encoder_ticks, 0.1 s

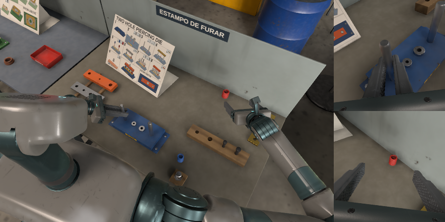R joints 32 68 -44 120 -136 40 30, 645 -329 209, 75 34 -57, 42 -91 1, 100. L joints 6 52 -32 127 -127 42 -8, 502 169 92, 49 -64 -59, -80 -61 0, 15. Torso joints 850. Base. Camera -22 -252 1051, 52 20 -83, 34 -94 -1
2412,2824,1546,3417,502,2499,2393,100,2120,2643,1679,3488,598,2523,1961,15,850,0,0,2048

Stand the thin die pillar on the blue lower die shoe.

2412,2824,1546,3417,503,2499,2393,100,2115,2640,1676,3480,597,2513,1952,0,850,0,0,2048
